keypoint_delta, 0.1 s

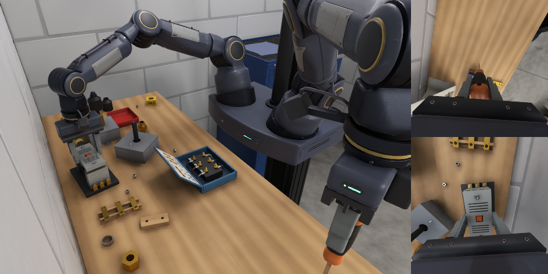R -347 482 671, 0 100 0, -77 0 -63, 56. L 172 281 232, 0 100 0, 67 0 74, 33. Base. Camera 1425, 0 53 85, 100 0 0

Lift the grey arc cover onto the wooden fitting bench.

R500495501493500494507499505 L500500500478500476522500524 B500500500
